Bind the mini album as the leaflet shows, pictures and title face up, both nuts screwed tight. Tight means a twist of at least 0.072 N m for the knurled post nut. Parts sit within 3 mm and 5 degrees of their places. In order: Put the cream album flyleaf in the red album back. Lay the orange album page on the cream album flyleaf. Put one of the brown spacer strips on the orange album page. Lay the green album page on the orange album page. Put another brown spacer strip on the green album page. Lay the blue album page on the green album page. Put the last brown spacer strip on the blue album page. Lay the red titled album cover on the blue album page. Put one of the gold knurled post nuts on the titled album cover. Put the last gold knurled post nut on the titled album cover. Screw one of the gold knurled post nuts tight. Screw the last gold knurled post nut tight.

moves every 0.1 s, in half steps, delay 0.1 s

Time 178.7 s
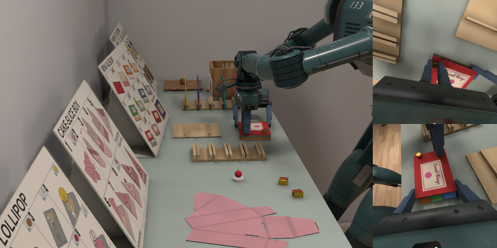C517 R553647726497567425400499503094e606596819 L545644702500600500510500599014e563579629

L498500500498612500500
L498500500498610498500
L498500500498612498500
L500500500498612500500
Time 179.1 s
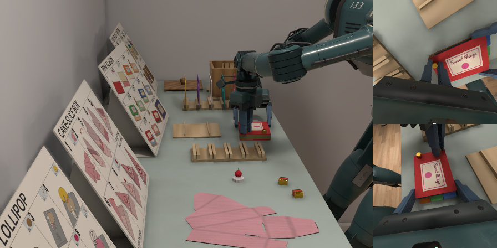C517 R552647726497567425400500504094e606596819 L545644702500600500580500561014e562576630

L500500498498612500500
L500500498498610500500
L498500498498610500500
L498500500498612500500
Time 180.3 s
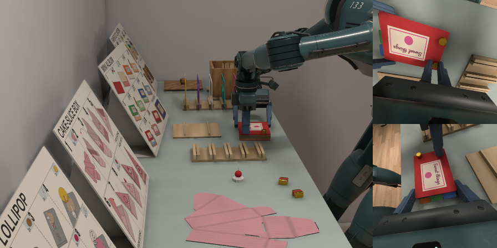C517 R552647726496566425400500504094e606596819 L545644702500600500487500401014e561570631

L500500500498528500500
L500500498498516500500
hold
hold
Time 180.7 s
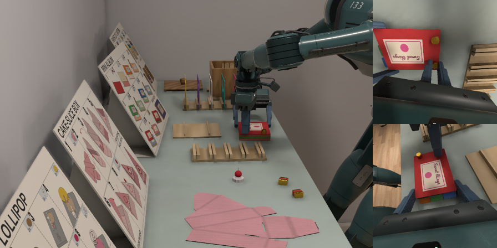C517 R552647726497567425400500504094e606596819 L545644702500600500473500404014e561570631

L498500500500528500500
L498500500500552500500
L498500500498552500500
L500500498498538500500
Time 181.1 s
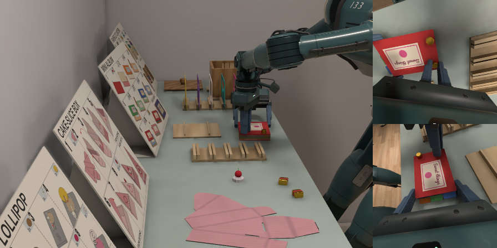C517 R552647726496567425400500504094e606596819 L545644702500600500451500413014e561569631

L500500498500526500500
L500500498500516500500
hold
hold
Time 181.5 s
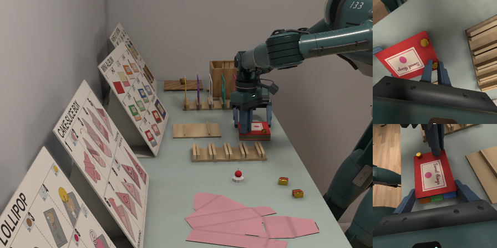C517 R552647726497567425400500504094e606596819 L545644702500600500438500422014e561569631

R502500500500498500516 L498500500500502500516
hold
L500500500
hold
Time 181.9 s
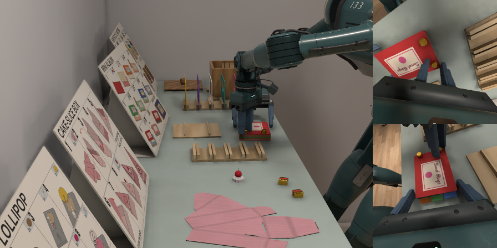C517 R553647726497567425400500504110e606596819 L545644702500600500437500422030e561569631

R498496502 L502498500500498500520
R499486506 L500484500
R500470510 L500466498
R500450518 L500446482
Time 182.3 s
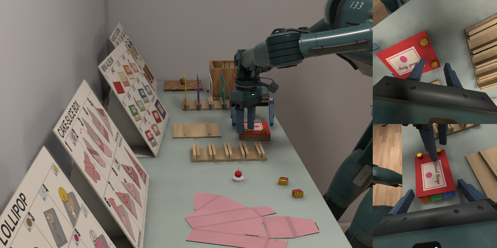C517 R553644727497567425400500504110e607594820 L545640702500600500438500422050e560567630

R501432525 L502432464
R498420530 L502430441
R497414532 L501434427
R498416530 L501440420
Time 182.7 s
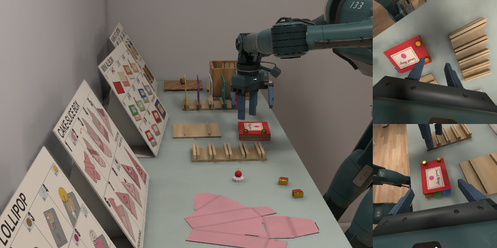C517 R552628733497567426400500504110e609585825 L545626690499600501438500422050e563559618

R499426526 L503446427
R497444522 L502458443e522472454
R499462516 L502472464
R500480508 L500486482
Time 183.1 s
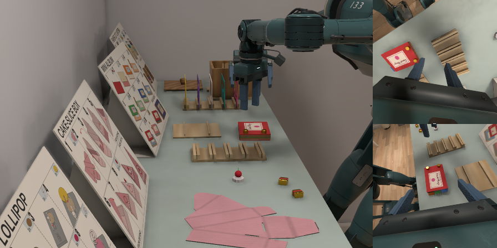C517 R552615738497567426400500504110e611579828 L545617678499600501437500422050e568553606

hold
hold
hold
hold
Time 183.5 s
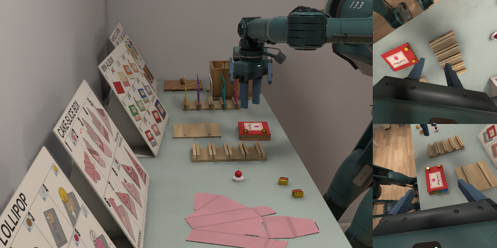C517 R552614739497567426400500503110e611579828 L545616677499600500437500422050e568553606

hold
hold
hold
hold
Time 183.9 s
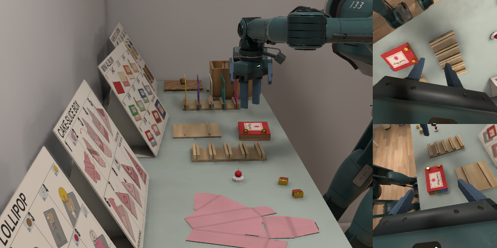C517 R552614739497567425400500503110e611579828 L545616677500600500437500422050e568553606

hold
hold
hold
hold
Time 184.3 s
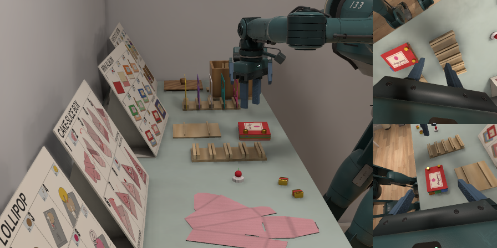C517 R552614739497567425400500503110e611579828 L545616677500600500437500422050e568553606

done
